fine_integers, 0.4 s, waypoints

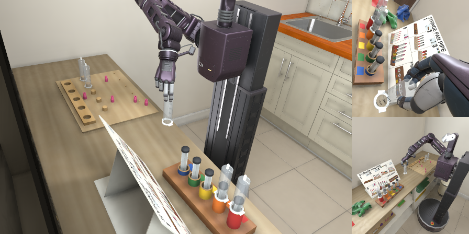R 423 190 271, 0 0 -100, 60 80 0, 26, tips 13 20 104, 21 59 105, 5 59 105, -8 34 48, -18 34 43. Base. Camera 879 911 765, -47 -68 -56, -85 53 6
42347,19048,27101,-9841,-29819,71,2597,1296,2031,10433,2065,5870,10530,549,5904,10538,-813,3396,4774,-1804,3383,4326,0,0,0

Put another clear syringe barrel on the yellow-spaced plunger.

42281,19626,27266,-9842,-29822,-29,1110,1475,3896,9924,1913,4894,10302,520,4915,10200,-819,3409,4756,-1775,3385,4321,3,7,0
